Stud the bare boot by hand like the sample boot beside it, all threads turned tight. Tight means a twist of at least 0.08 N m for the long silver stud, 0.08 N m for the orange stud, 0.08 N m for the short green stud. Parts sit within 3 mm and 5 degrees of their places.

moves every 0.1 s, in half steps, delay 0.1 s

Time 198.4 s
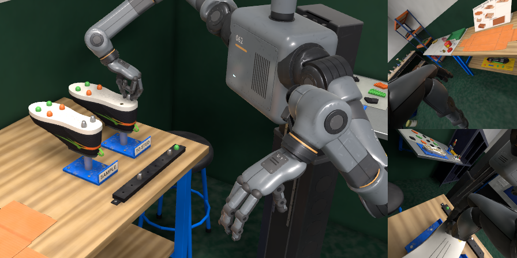C529 R456697653500600500587500451008t517532623i524555624m506559625r487542556e496604690 L532652437501600501590499544096t517513622i529394623m506393625r482393621e609666478

R502502496500622500500
R500502496498620500500
R500502496498620502500e555436492
R498500496500614502500t501507498i500497499m500496498
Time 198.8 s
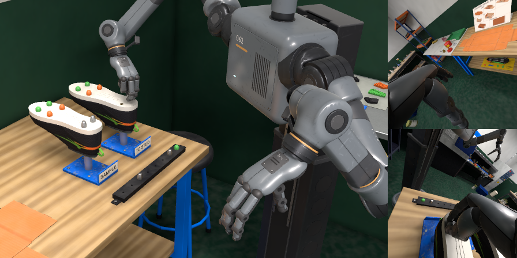C529 R456697652501600501516500401008t517532623i524554624m506559624r487542556e506590689 L533652437500600501590499544096t517513622i529394623m506393625r482393621e609666478

R496498496498608502500t501500500i500501500m500499500
R496496500498558500500t500499500m500501500
R498492502500476500500t499499500i500502500m500502500
R498492502500414502500t499498500i500502500m500502500
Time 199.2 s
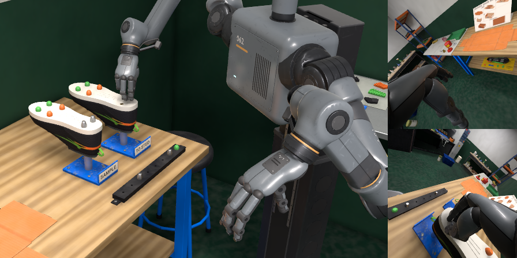C529 R456696652500600500499500400011t517530623i524556624m506560625r487542556e512585688 L533652436500600501590499544096t517513622i529394623m506393625r482393621e609666477

R498494504500388500500t500497500i500503500m500503500
R498496504500380500500t500495500i501509500m500505500r500499504
R501498506502378500500t500497500r500499505
R500498504502378500500t500500501r500500506
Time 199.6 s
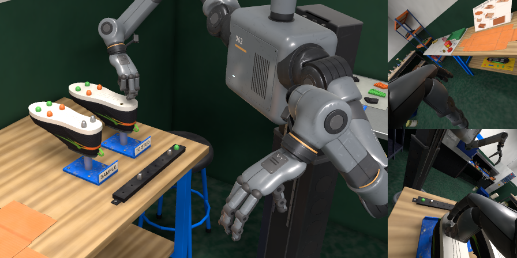C529 R456696652499600500576500435022t517526623i525564624m506565625r487541560e501596690 L533652437501600501590499544096t517513622i529394623m506393625r482393621e609666478

R498498504502380500500t500501500r500499506
R496498504502378500500r500499505
R494500503504378500500
R494500501504378500500
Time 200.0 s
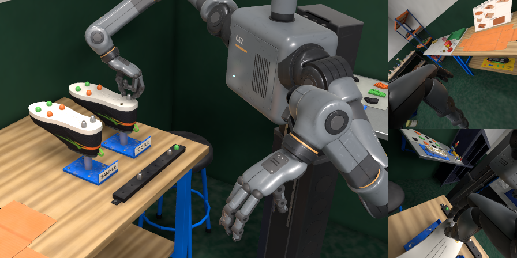C529 R456695653500600499600501507022t517527624i525566624m506566625r487540566e493607689 L532652436501600501590499544096t517513622i529394623m506393625r482393621e609666478

R496498500502376502500r500500501
R496498500502378502500
R496498500502378502500
R498498498504380500500
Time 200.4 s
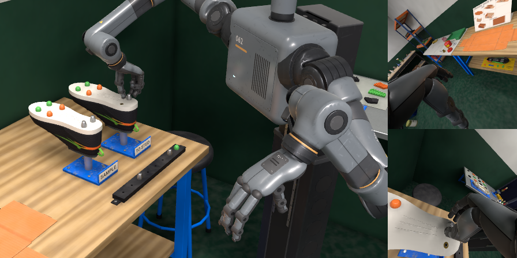C529 R455696653499600499556501583022t517527623i525566624m506566625r487540567e492608688 L533652436501600501590499544096t517513622i529394623m506393625r482393621e609666478

R498498498504378500500
R498498496502380502500
R500500496500382502500
R502502496500382500500e564424499
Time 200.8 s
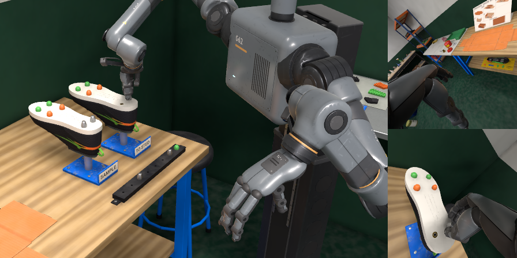C529 R454696652500600500460500592022t517527623i525566624m506566625r487540567e499597689 L532652436501600501590499544096t517513622i529394623m506393625r482393621e609666477

R502504498500380500500
R502506498500386502500t500505500i500496500m500495500
R504508498500392502500
R504506498500420500500i500496500m500495500
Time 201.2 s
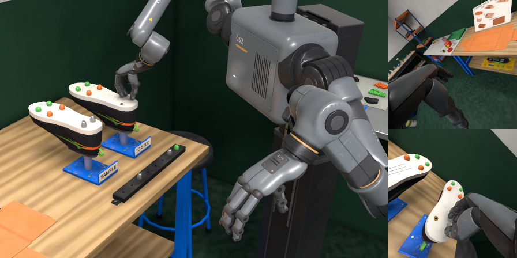C529 R455697651500600500408500540016t517530624i525563624m506562625r487540567e513581686 L533652436501600501590499544096t517513622i529394623m506393625r482393621e609666478

R502502500500462500500t500499500i500496500m500494500
Ri500496500m500499500
Ri500496500
Ri500495500
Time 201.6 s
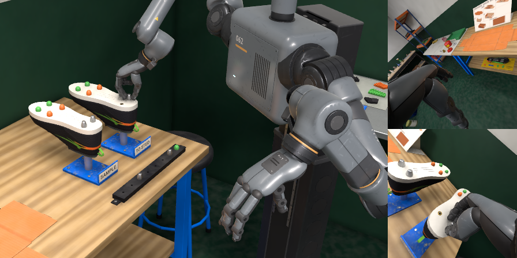C529 R455697651500600500403500524013t517530624i525558624m506560625r487540567e515578684 L532652436501600501590499544096t517513622i529394623m506393625r482393621e609666478

R498500502498524500500i500495500
R496502502498564500500i500497500
R496502502500596500500t500505499i500499499m500497499
R498502504500610498500t501510498i500497498m500495498r500500497
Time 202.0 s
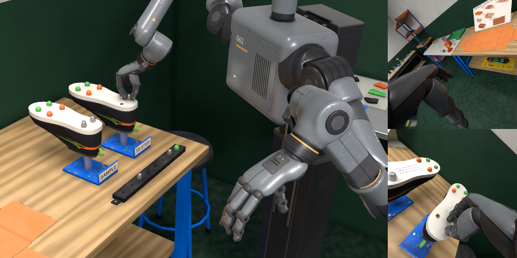C529 R455697651499600499421500561011t517530623i524555625m506560625r487540567e509586687 L533652436500600501590499544096t517513622i529394623m506393625r482393621e609666478

R499502506500616498500t501514496i500495498m500493497
R501502506500620498500r500500497
R500502504500620498500m500493497r500500497
R502502504500620498500r500500497
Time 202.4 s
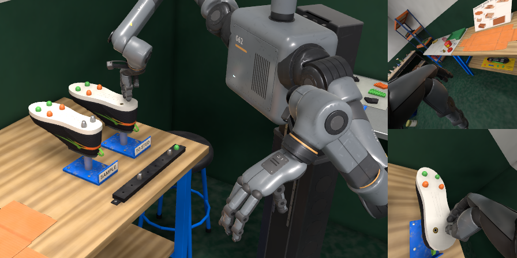C529 R454697652500600499497501600008t517533623i524554624m506560625r487540563e495602689 L532652436501600501590499544096t517513622i529394623m506393625r482393621e609666478

R504502504500620498500i500495498m500492497r500500497
R504502504500618498500t501511497r500500497
R506502501500618498500
R506502501500620500500r500501497
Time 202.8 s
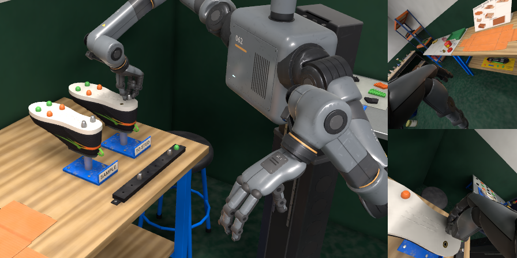C529 R455697653500600500576500565007t517532623i524554624m506559625r487540559e490610688 L532652437501600501590499544096t517513622i529394623m506393625r482393621e609666478

R506502499500620500500
R506502497498620500500
R504502498498620500500r500501499
R504502498498618500500
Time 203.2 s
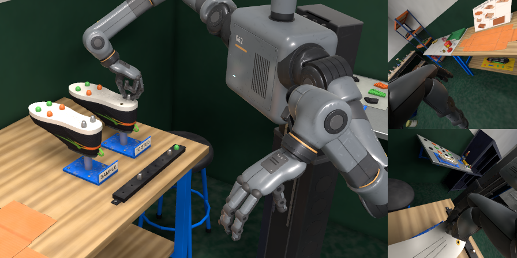C529 R456697653500600500598500482007t517532623i524554624m506559625r487542557e494607690 L532652437501600501590499544096t517513622i529394623m506393625r482393621e609666478

R502502496500620500500
R501502494500620500500e544434499
R499502494498620502500
R497502494498620502500
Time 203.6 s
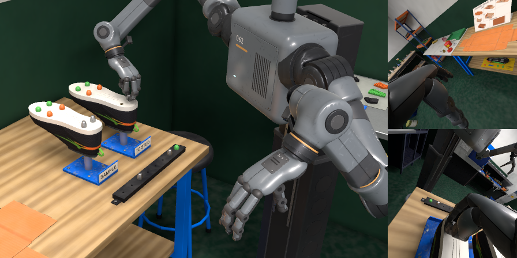C529 R456697652501600500548500412007t517532623i524553624m506559625r487542557e503593690 L533651437500600501590499544096t517513622i529394623m506393625r482393621e609666478

R496500496500616502500t500506498i500498499m500497498
R496498496500608502500t499500500i500499500m500501500
R496496500500562500500t500499500i500501500
R496494502500486500500t500499500i500502500m500501500
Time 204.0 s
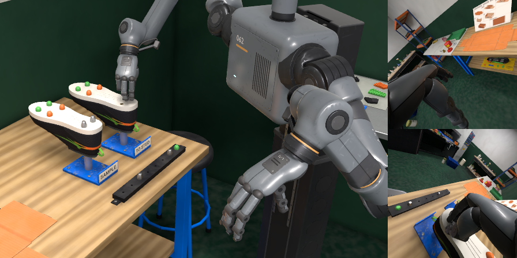C529 R456697651501600500479501402010t517531623i524554624m506560625r487542557e513583687 L533652436500600501590499544096t517513622i529394623m506393625r482393621e609666478

R496494504500426502500t500498500i500503500m500502500e471530509
R498494504498394500500t500497500i500503500m500503500
R500494504500384500500t500495500i501509500m500505500r500499504
R501496506502380500500t500498500i501509501r500498506
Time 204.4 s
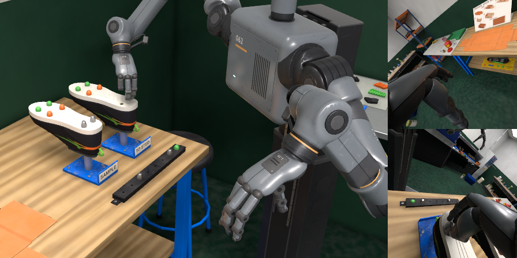C529 R456696652499600499544500410017t517528623i525559624m506563625r487542557e505591689 L532652437501600501590499544096t517513622i529394623m506393625r482393621e609666478

R500498504502378500500m500503500r500498506
R498500504502380500500t500501500r500499506
R496500504502380500500r500500504
R496500504504380500500
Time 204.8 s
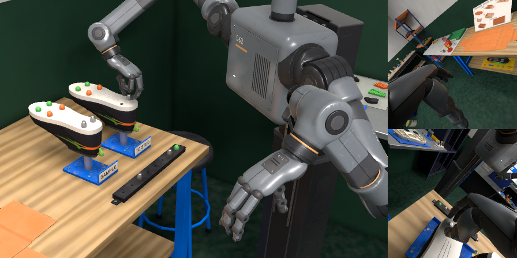C529 R456695652499600499597500477022t517527623i525565625m506566625r487540565e496604690 L533652436501600501590499544096t517513622i529394623m506393625r482393621e609666478

R494498503504382500500
R496498502504380500500r500500501
R496498500502380502500
R496498500502382502500
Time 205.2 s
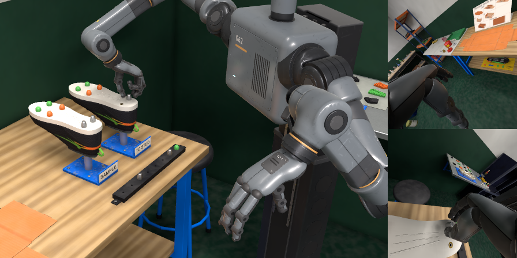C529 R455695653499600499580501560022t517527623i525565625m506566625r487540567e491609688 L532652436501600501590499544096t517513622i529394623m506393625r482393621e609666478

R496498500504382500500
R498500498504382500500
R498502496502382502500
R500506498500384502500
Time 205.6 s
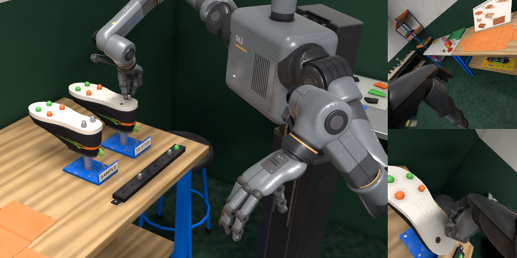C529 R454696652500600500505500600022t517527623i525565625m506566625r487540567e495603689 L532652436501600501590499544096t517513622i529394623m506393625r482393621e609666478

R500508498500390500500t500504500i499494500m500495500
R502506498502402500500e550440497
R502504498500432502500t500504500i499494500m500495500
R500502498500468500500t500501501i499494500m500495500
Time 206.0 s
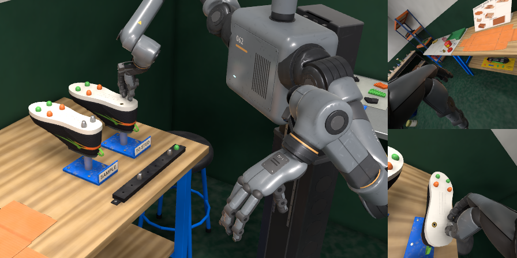C529 R455697652500600500437500578013t517531623i525559625m506561625r487540567e504591688 L533652436501600501590499544096t517513622i529394623m506393625r482393621e609666477

R500500500500492500500t500498500i499494500m500495500
Ri499493500m500499500
Rt500504499i500497499m500498499
R500504500500520500500t501511497i500496497m500496497r500500498
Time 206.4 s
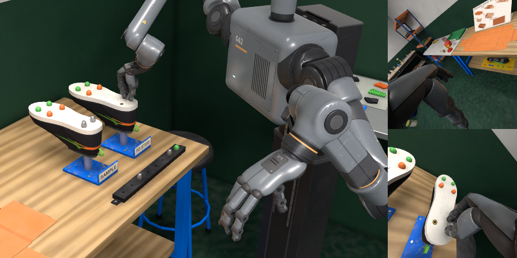C529 R454697652500600500436500577011t517530624i524555626m506559625r487540567e505590688 L532652437501600501590499544096t517513622i529394623m506393625r482393621e609666477

R502508502500550500500t501517495i500493496m500493496r500500497
R503510506498580500500t502518495i499492496m500492496
R503512506498602498500r500500497
R505512506500610498500t502516496r500500497
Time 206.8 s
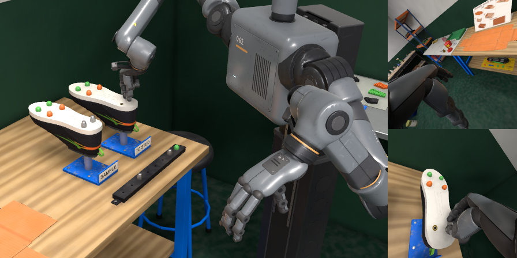C529 R455698652499600499494501600007t516533623i524555624m506559624r487540563e497600689 L533652436500600501590499544096t517513622i529394623m506393625r482393621e609666477

R505512506500614498500m500491497r500500497
R506512503500614496500r500500497
R506514501500616496500
R506514499500614496500t502516494m500492496r500501497
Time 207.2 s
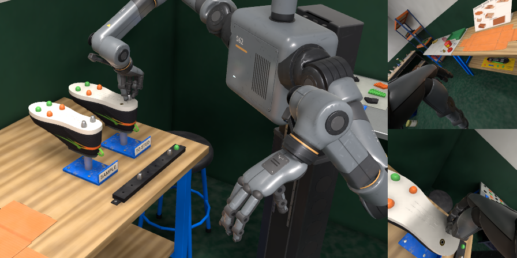C529 R455697653499600499563501578007t516533623i524555624m506559624r487540560e491610688 L533652436500600501590499544096t517513622i529394623m506393625r482393621e609666478

R508514499500614498500
R508514497500614498500
R506514495500616498500m500492497r500501499
R504512496498614496500
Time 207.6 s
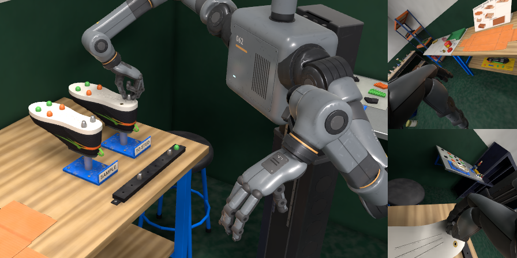C529 R456698653499600501600501495007t516532623i524554624m506558624r487542557e493609689 L533652437500600501590499544096t517513622i529394623m506393625r482393621e609666477

R503512494498614498500
R501512492498614498500
R499512492498614498500
R497512492498614498500e538442496
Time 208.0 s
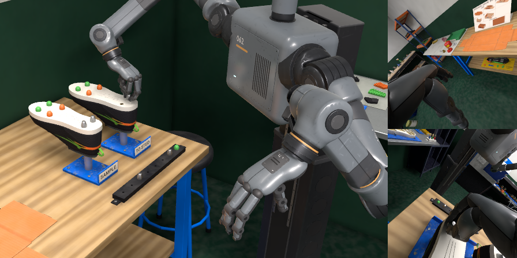C529 R456698652500600501563501422007t514532623i524553623m506558624r487542557e500598690 L533651437500600501590499544096t517513622i529394623m506393625r482393621e609666477

R495512492498614498500 L498502496
R491512495498608500500
R492512497498596500500
R490512499498570498500
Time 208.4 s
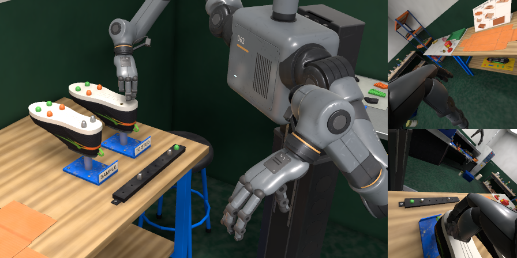C529 R457698652499600501502501400007t511532622i524551623m506559624r487542557e509586687 L534652436500600501590500544096t517513622i529394623m506393625r482393621e609666478

R490512499498534498500
R492508501t505509499i500499500m500496499 L490500503
R494500503500502500500t501500500i500501500m500501500
R494494503500502500500t501499500i500502500
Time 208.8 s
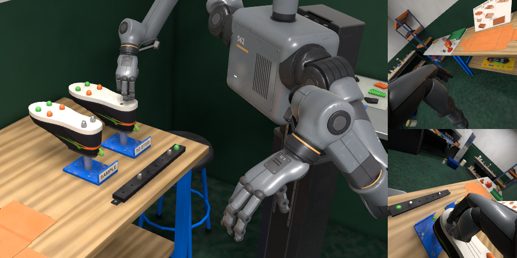C529 R457697652500600500488500401008t510531623i524551623m506560625r487542557e511583687 L533652437500600501590499544096t517513622i529394623m506393625r482393621e609666478

R494490503t500498500i500502500m500501500
R496480500t500498500i500502500m500502500
R498472502t500497500i500502500m500503500
R500474502t503495500i501513501m500507500r500499503 L498500500
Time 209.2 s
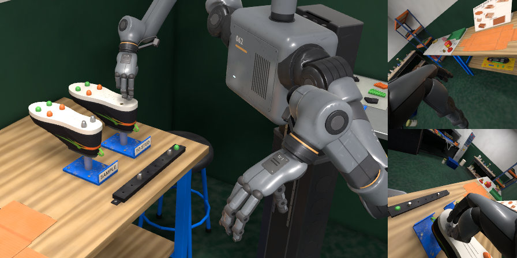C529 R456694652500600500487500401013t510529623i524554623m506562624r487542557e513581685 L533652436501600501590499544096t517513622i529394623m506393625r482393621e609666478

Rt504497501r500499505
Rt505498501i501510501r500498506
Ri500505501r500500506 L500500500
R498500500r500500504 L502500500
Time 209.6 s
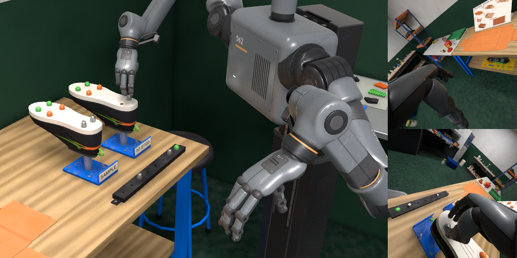C529 R456692652500600500487500401025t515525624i525567624m506568624r487540564e514580685 L532652436501600501590499544096t517513622i529394623m506393625r482393621e609666477

R501494490500486500500t501501500i500500501m500499500r500500503
R505486469500460500500
R508484447500430500500t501501500
R512492428500406500500
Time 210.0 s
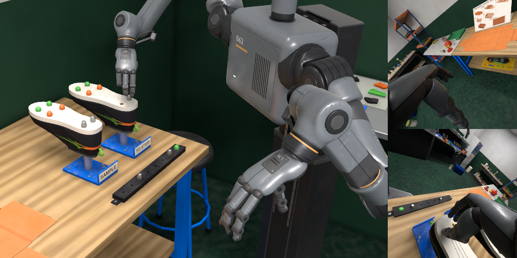C529 R457690646500600500515500401024t516526624i525567625m506567624r487540566e510582685 L533652436500600501590499544096t517513622i529394623m506393625r482393621e609666477

R514496420500392500500
R513498418500388500500
R514498420502388500500
R511498418502388500500e411652491
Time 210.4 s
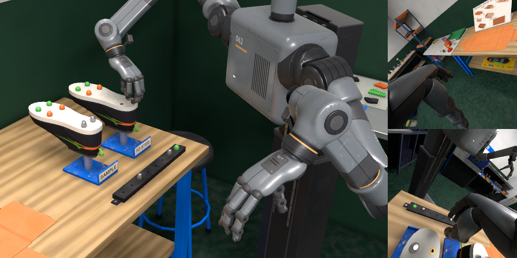C529 R461689628500600500583500444024t517526624i525567625m506567624r487540566e496604690 L532652436501600501590499544096t517513622i529394623m506393625r482393621e609666477

R511498416502390502500e405636460
R513496412500388502500
R515496414502388500500
R515498414502388500500e412546395
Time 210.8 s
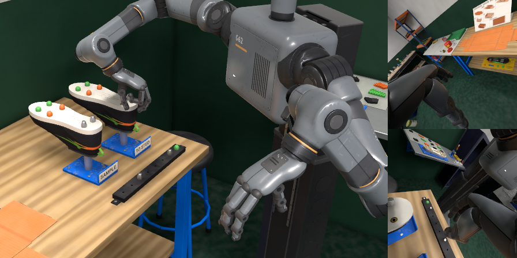C529 R463689611500600500597500522024t517526624i525567625m506567624r487540566e476629677 L532652436501600501590499544096t517513622i529394623m506393625r482393621e609666478

R516508420500386502500e420494392
R515520434500388502500e434464394
R515542452502388500500e449454403
R513568470502390500500e463458413 Le500502498
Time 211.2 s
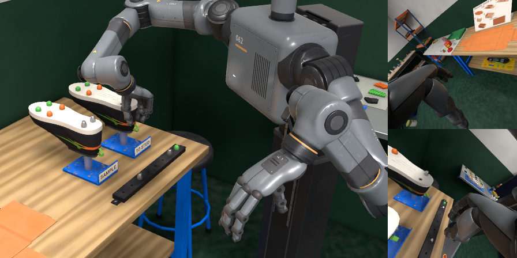C529 R466694596500600500548500588024t517526624i525567625m506567624r487540566e462624654 L533652436501600501590499544096t517513622i529394623m506393625r482393621e609665478

R510592485500392500500e477488432
R511608493500396500500e487520451
R510608497500420500500
R506600499500458500500
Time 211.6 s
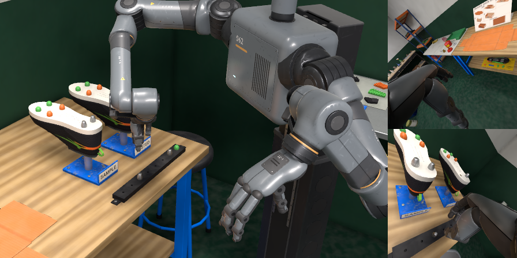C529 R468718594500600500473500596024t517526624i525567625m506567624r487540566e458626642 L533652436501600501590499544096t517513622i529394623m506393625r482393621e609666478

R502574500
R500532500498498500500
hold
R502498502
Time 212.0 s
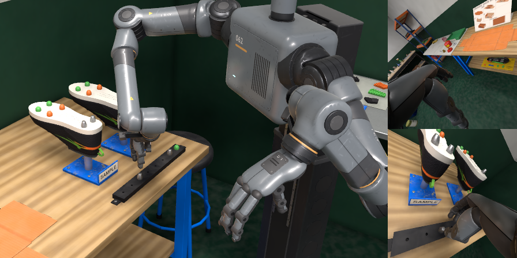C529 R468725594500600500470500596024t517526624i525567625m506567624r487540566e458631639 L532652436501600501590499544096t517513622i529394623m506393625r482393621e609666478

hold
R500514500
R500542498
R500556500
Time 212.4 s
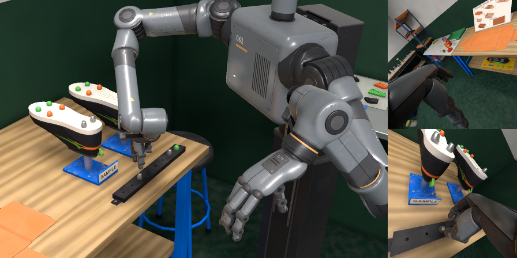C529 R468731594500600500471500596024t517526624i525567625m506567624r487540566e459633638 L533652436501600501590499544096t517513622i529394623m506393625r482393621e609666478

R500554500
R500542500t500505500i499493499m500495500
R502530500
R500518500t500505500m500495500
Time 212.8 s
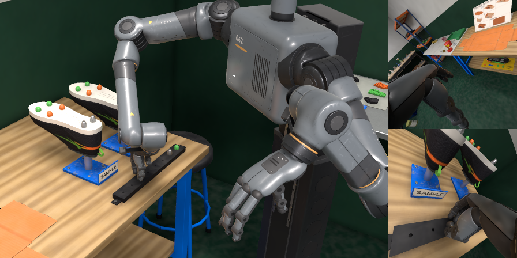C529 R468738594500600500471500596016t517530624i525561624m506563625r487540566e460639636 L533652436501600501590499544096t517513622i529394623m506393625r482393621e609666478

R500508500t500504500i500496500m500495500
Rt500504500i500496500m500495500
Rt500499500m500499500
Rt500501500i500500499m500499500
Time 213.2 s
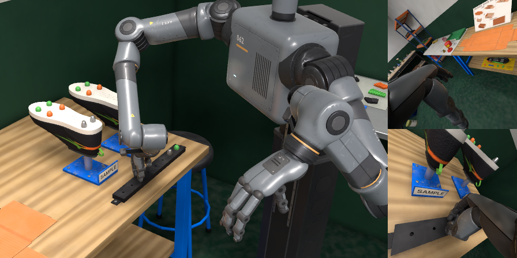C529 R468738594500600499471501596011t517531624i524558625m506559625r487540566e460639636 L533652436500600501590499544096t517513622i529394623m506393625r482393621e609666478

Rt501507498i500499499m500498499r500500499
Rt501512497i500497499m500495498r500500497
Rt502515496i500495499m500494498
Rt501513496r500500497
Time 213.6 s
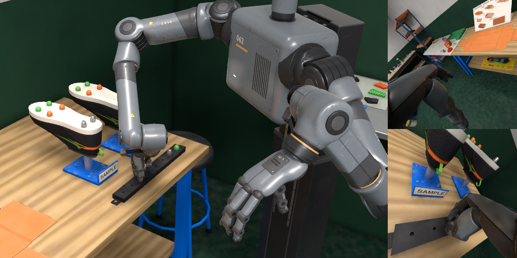C529 R468738593500600499471501596009t517533623i524557624m506559624r487540564e460639636 L533652436500600501590499544096t517513622i529394623m506393625r482393621e609666478

Rt501513496i500495498m500494497r500500497
Rr500500497
Rt501512497i500496499m500494498r500500497
R500504502t501511497m500495498r500500497
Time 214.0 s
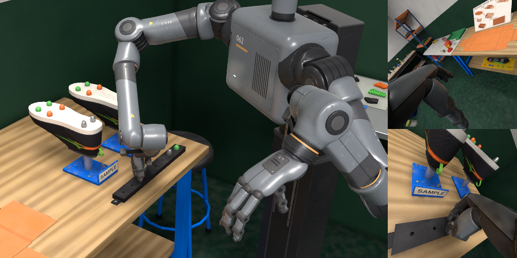C529 R468738593500600499471501596008t517533623i524557624m506559624r487540560e460639636 L533652436500600501590499544096t517513622i529394623m506393625r482393621e609666478

R500498502t501510497
R500492502i500497499r500501498
R500472502
R500444500t501509498r500501499
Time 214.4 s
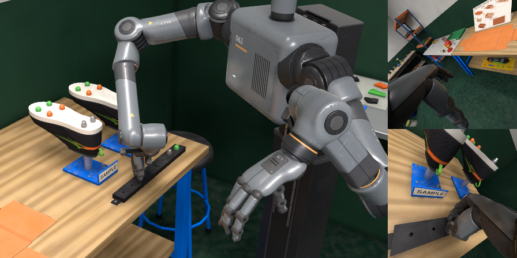C529 R468736594500600499471501596009t517533623i524557624m506559624r487541558e459638636 L532652436501600501590499544096t517513622i529394623m506393625r482393621e609666478

R498416500500494500500r500501499
R496390502502480500500
R494376505502468500500
R493370507500456500500
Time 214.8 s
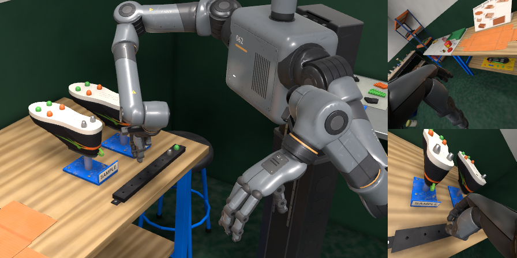C529 R467711594500600499455501589009t517533624i524557624m506559624r487542557e458623643 L532652436501600501590499544096t517513622i529394623m506393625r482393621e609666478

R488374517500448500500
R482382536502440500500
R473412565502442502500
R468454594502450502500m500495498r500501499
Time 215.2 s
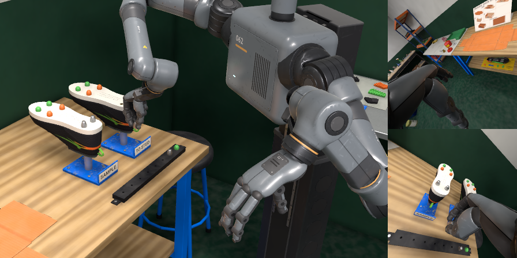C529 R463690601500600499425500566009t517533624i524557624m506559624r487542557e468604662 L533652436501600501590499544096t517513622i529394623m506393625r482393621e609666478

R465484606502462500500e627462637
R466496598502478500500e624476605
R469496588500490500500e620496584
R474496575502494502500e610518571
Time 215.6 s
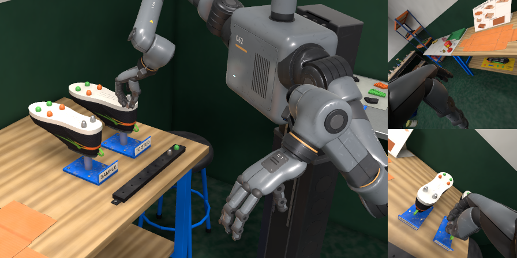C529 R456688622500600499414500551009t517533624i524557624m506559624r486543556e494599687 L532651437501600501590499544096t517513622i529394623m506393625r482393621e609666477

R484498554502490502500e596544552
R491500527500484500500e587572545
R494502517500482498500e588600533 Le500498500
R495504511500480498500e579592520
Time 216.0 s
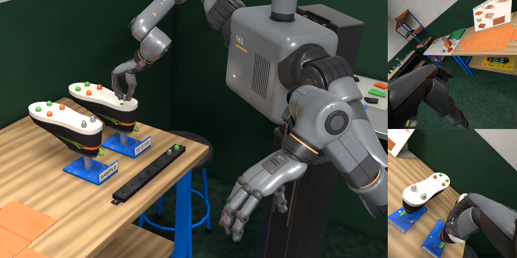C529 R454688630501600499408501540009t517533624i524557624m506559624r486543556e514613697 L533652437501600501590499544096t517513622i529394623m506393625r482393621e609666478

R495504513500480500500e570560511
R496502517500480500500e561528506
R496500519500480502500e554512500
R496500519500482502500e546504501
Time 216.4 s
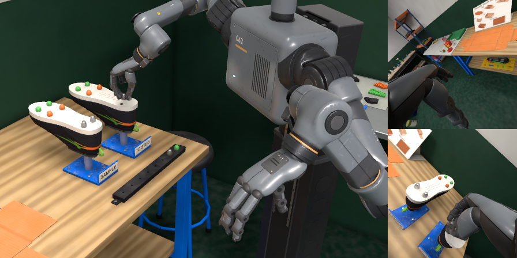C529 R453688633500600499404501527009t517533624i524557624m506559624r486543556e528622699 L533652436501600501590499544096t517513622i529394623m506393625r482393621e609666478

R493502527500482500500e545492503
R487506544500480500500e542466502
R483506548500480500500e530456501
R489504531e514468499
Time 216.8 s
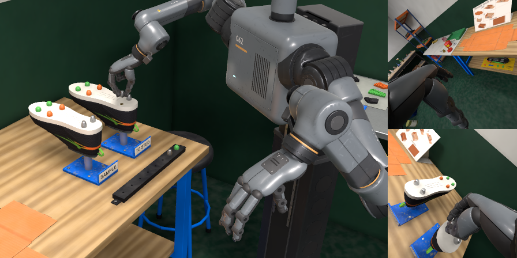C529 R450689641500600500401500513009t517533624i524557624m506559624r486543556e536616699 L533652436500600501590499544096t517513622i529394623m506393625r482393621e609666478

Re504492500
hold
hold
hold
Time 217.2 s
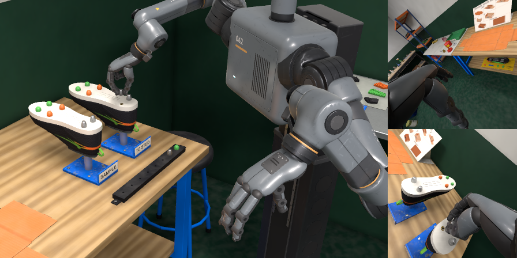C529 R450689642500600500401500512009t517533624i524557624m506559624r486543556e537615699 L533652436501600501590499544096t517513622i529394623m506393625r482393621e609666477

R504512496e488484501
R507526491t500509497e472472501
R505530493e472476501
R502524498e476486499
